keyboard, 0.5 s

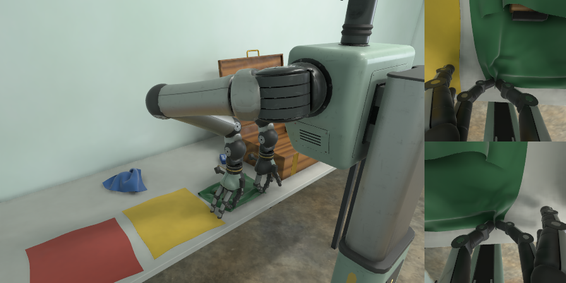R 223 661 1011, 0 100 0, 77 0 64, 0, tips 0 -10 145, 23 85 142, 0 7 146, -23 86 142. L 88 660 898, 0 100 -1, 77 1 63, 0, tips 0 9 145, 23 -78 145, 0 -8 147, -23 -82 143. Base. Camera 684, 1 41 91, 100 -2 0

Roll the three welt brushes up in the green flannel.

R> a8 r19 w8 index 0 -6 3 L> a8 r20 w8 ring 0 2 0
